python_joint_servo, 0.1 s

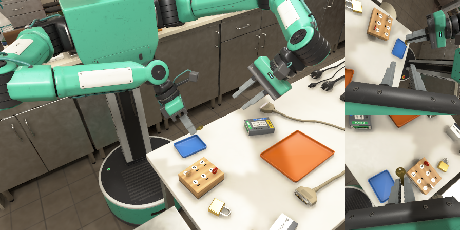R joints 96 18 -101 107 -112 60 23, 565 81 120, 37 33 -87, 91 -32 26, 7. L joints 105 43 -111 77 146 -85 139, 620 216 210, -36 -58 -73, -81 -19 56, 30. Torso joints 623. Camera 1091 -171 627, -74 28 -61, 41 91 -10
right.servo_j([1.678, 0.306, -1.767, 1.868, -1.949, 1.055, 0.407])
right.gripper.move(0.007)
left.servo_j([1.838, 0.753, -1.932, 1.348, 2.556, -1.484, 2.421])
left.gripper.move(0.030)
torso.move(0.623)

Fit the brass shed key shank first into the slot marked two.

right.servo_j([1.638, 0.340, -1.760, 1.888, -2.133, 1.005, 0.556])
right.gripper.move(0.005)
left.servo_j([1.820, 0.741, -1.945, 1.399, 2.588, -1.349, 2.572])
